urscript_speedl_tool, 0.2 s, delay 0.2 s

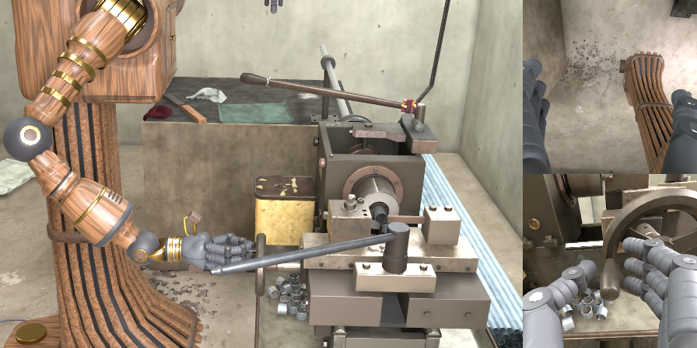R -18 732 1282, 100 0 -1, -1 0 -100, 29, tips 0 -24 145, 23 21 145, 0 23 147, -23 21 145. L 46 319 2141, 0 100 0, -2 0 -100, 126, tips 0 76 145, 23 -74 147, 0 -74 147, -23 -74 147. Camera 924, 1 39 92, 100 -2 0

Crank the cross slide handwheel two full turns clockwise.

speedl(in_tool([0.000, 0.000, 0.000, 0.00, 0.00, 0.00]), a=5) # right
rq_move(218) # right
set_thumb([0.000, 0.000, 0.000]) # right
set_index([0.000, -0.038, -0.020]) # right
set_middle([0.000, 0.000, 0.000]) # right
set_ring([0.000, -0.038, -0.020]) # right
speedl(in_tool([0.000, 0.000, 0.000, 0.00, 0.00, 0.00]), a=5) # left
rq_move(0) # left
set_thumb([0.000, 0.000, 0.000]) # left
set_index([0.000, 0.000, 0.000]) # left
set_middle([0.000, 0.000, 0.000]) # left
set_ring([0.000, 0.000, 0.000]) # left
